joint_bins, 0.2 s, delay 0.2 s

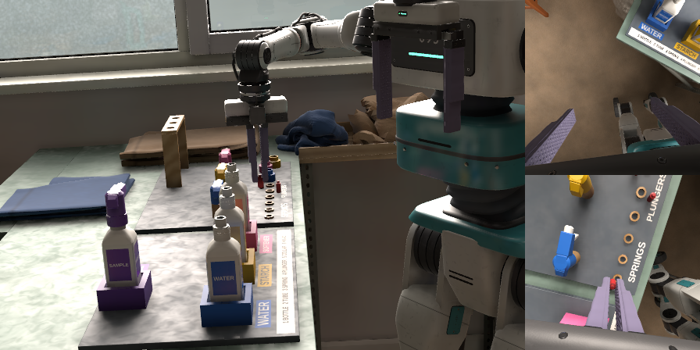R joints 111 106 -116 137 82 -90 -28, 256 -401 104, 1 0 -100, -87 49 -1, 10. L joints 134 46 -105 113 -55 95 -115, 361 187 333, 0 0 -100, 0 -100 0, 128. Torso joints 392. Base. Camera 1236 1092 610, -53 -80 -27, -82 57 -6

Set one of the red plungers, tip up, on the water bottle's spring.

132 90 138 123 148 130 161 13 128 128 128 128 128 128 128 255 128 128 128 128
